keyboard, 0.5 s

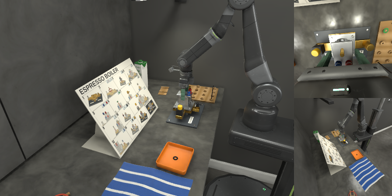R 199 539 1052, 0 100 0, 39 0 92, 76. Base. Camera 664, -2 46 89, 100 4 0

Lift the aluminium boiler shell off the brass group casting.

> r1 x28
